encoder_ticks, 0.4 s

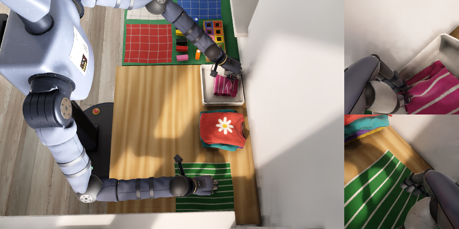R joints 8 35 -5 87 40 -55 -7, 538 -380 807, 0 0 -100, 99 14 0, 84, tips 15 -2 125, 21 96 126, 4 96 125, -12 97 121, -27 96 107. L joints 69 13 -113 41 53 -20 57, 725 130 799, 11 -2 -99, -98 17 -11, 1, tips 15 -36 125, 21 -52 126, 4 -52 126, -13 -48 122, -28 -49 109. Torso joints 775. Base. Camera 403 -534 1985, 2 37 -93, 100 -3 1
2135,2443,1989,3035,2498,1421,1965,84,15,-2,125,21,96,126,4,96,125,-12,97,121,-27,96,107,2834,2196,759,2518,2655,1817,2697,1,15,-36,125,21,-52,126,4,-52,126,-13,-48,122,-28,-49,109,775,0,0,2048

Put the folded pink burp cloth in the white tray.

2135,2443,1989,3035,2498,1421,1965,83,15,-2,125,21,96,126,4,96,125,-12,97,121,-28,98,106,2821,2209,786,2538,2537,1821,2783,28,15,-25,125,21,-69,125,4,-69,126,-13,-67,122,-28,-68,110,775,0,0,2048
